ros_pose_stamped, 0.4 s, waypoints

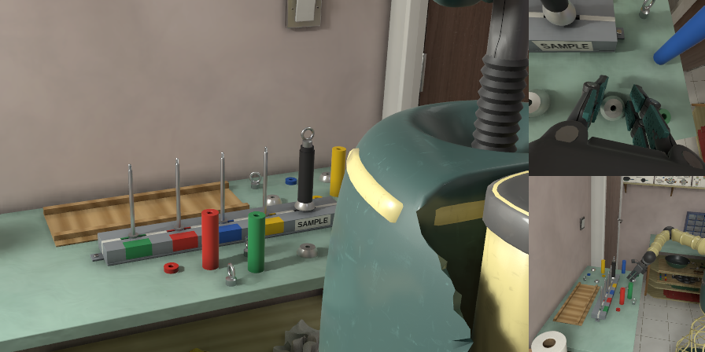R 643 -223 29, 49 -18 -85, -34 -94 0, 40. Base. Camera -543 507 709, 85 -37 -38, -39 -92 2
pose: {position: {x: 0.6432, y: -0.2232, z: 0.0286}, orientation: {x: 0.948, y: -0.166, z: 0.269, w: 0.048}}
gripper: {position: 0.0395}
base: {forward: 0.0000, left: 0.0000, turn_left: 0.000}

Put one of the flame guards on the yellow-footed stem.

pose: {position: {x: 0.6448, y: -0.2237, z: 0.0689}, orientation: {x: 0.947, y: -0.166, z: 0.272, w: 0.047}}
gripper: {position: 0.0368}
base: {forward: 0.0001, left: 0.0000, turn_left: 0.000}
